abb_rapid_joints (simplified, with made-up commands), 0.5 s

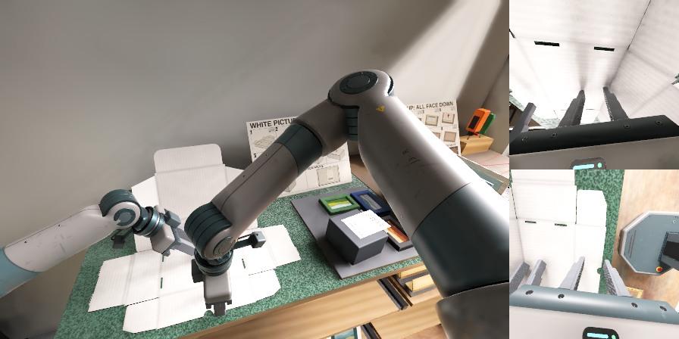R joints 107 16 -118 128 81 -63 27, 450 -32 31, 13 1 -99, -99 8 -13, 46. L joints 66 32 -73 102 77 -64 -11, 623 -1 20, 13 -56 -82, 97 23 0, 45. Torso joints 647. Base. Camera 141 -25 574, 81 -25 -53, -29 -96 0
T_ROB_R: MoveAbsJ [106.9,15.6,-118.5,128.0,80.6,-63.3,27.1], v10, fine, tool0;
T_ROB_R: g_MoveTo 46.2;
T_ROB_L: MoveAbsJ [66.4,31.5,-73.1,102.4,77.4,-63.7,-11.3], v10, fine, tool0;
T_ROB_L: g_MoveTo 44.7;
Set_torso [646.7];
Set_base [0.0,0.0,0.0];

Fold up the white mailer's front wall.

T_ROB_R: MoveAbsJ [106.5,14.6,-119.5,126.1,82.8,-62.8,22.4], v30, fine, tool0;
T_ROB_L: MoveAbsJ [65.0,31.3,-73.5,101.1,76.7,-62.5,-12.5], v30, fine, tool0;
Set_torso [645.1];
